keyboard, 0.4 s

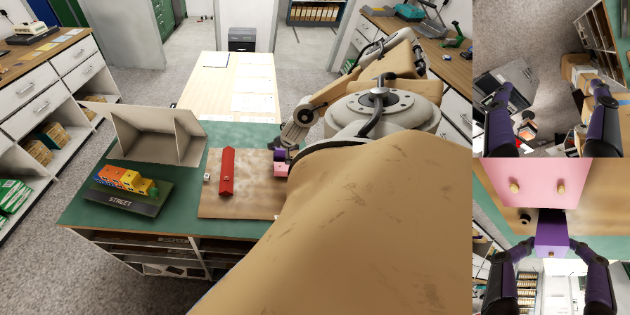R 187 600 574, 4 87 50, -100 0 8, 45, tips 0 -31 147, 0 31 147. L -544 36 -225, 0 100 0, 56 0 83, 126, tips 0 75 146, 0 -74 147. Base. Head -56 49. Camera 665, 0 75 66, 100 0 0

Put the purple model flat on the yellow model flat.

R> a2 r13 q1 x18 thumb 0 16 -5 index 0 -24 -8
